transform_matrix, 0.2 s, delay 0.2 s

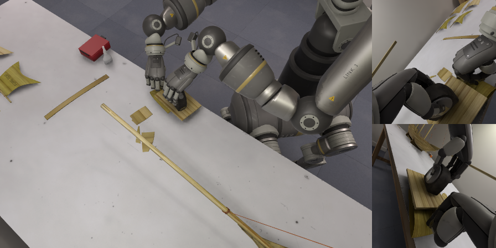R 579 32 766, 2 22 -98, 9 97 22, 0, tips 18 37 67, 16 32 101, 5 37 62, -9 33 56, -19 33 50. L 538 101 830, 5 0 -100, -92 -39 -5, 26, tips 13 -19 104, 17 -58 105, 3 -58 105, -11 -57 102, -24 -57 92. Camera 578 566 1466, -8 -48 -87, -99 14 1
right matrix: -0.996 0.089 0.024 0.579 0.092 0.971 0.219 0.032 -0.003 0.221 -0.975 0.766; gripper: 0.000; thumb: 0.018 0.037 0.067; index: 0.016 0.032 0.101; middle: 0.005 0.037 0.062; ring: -0.009 0.033 0.056; little: -0.019 0.033 0.050
left matrix: 0.389 -0.920 0.051 0.538 -0.921 -0.389 0.002 0.101 0.018 -0.048 -0.999 0.830; gripper: 0.026; thumb: 0.013 -0.019 0.104; index: 0.017 -0.058 0.105; middle: 0.003 -0.058 0.105; ring: -0.011 -0.057 0.102; little: -0.024 -0.057 0.092

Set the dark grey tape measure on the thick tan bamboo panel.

right matrix: -0.996 0.091 0.016 0.576 0.093 0.974 0.205 0.026 0.003 0.206 -0.979 0.748; thumb: 0.017 0.037 0.067; index: 0.015 0.035 0.102; ring: -0.009 0.034 0.057
left matrix: 0.387 -0.919 0.082 0.539 -0.915 -0.393 -0.091 0.106 0.116 -0.040 -0.993 0.817; gripper: 0.011; thumb: 0.015 -0.059 0.085; index: 0.017 -0.036 0.097; middle: 0.003 -0.047 0.101; ring: -0.010 -0.052 0.100; little: -0.024 -0.055 0.092
